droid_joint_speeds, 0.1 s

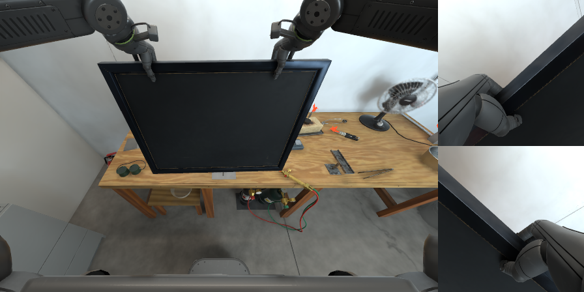R joints 132 39 -115 92 91 -65 51, 601 -171 1399, 6 0 -100, 100 3 6, 4, tips 14 29 103, 19 46 105, 3 46 105, -11 47 101, -22 53 91. L joints 134 43 -117 96 89 -66 54, 590 199 1395, 5 1 -100, -100 -3 -5, 4, tips 12 -29 103, 17 -45 105, 2 -46 104, -11 -46 102, -24 -51 91. Torso joints 924. Base. Head 0 49. Camera 138 1 1591, 66 0 -75, 0 -100 0

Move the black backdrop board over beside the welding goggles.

[-0.01, -0.02, 0.00, -0.02, 0.00, 0.00, 0.00, 1.00, 0.000, 0.000, 0.000, 0.000, 0.000, 0.000, 0.000, 0.000, 0.000, 0.000, 0.000, 0.000, 0.000, 0.000, 0.000, -0.01, 0.00, 0.00, -0.02, 0.00, 0.01, -0.02, 1.00, 0.000, 0.000, 0.000, 0.000, 0.000, 0.000, 0.000, 0.000, 0.000, 0.000, 0.000, 0.000, 0.000, 0.000, 0.000, 0.000, 0.001, 0.292, 0.00, 0.00, 0.00]
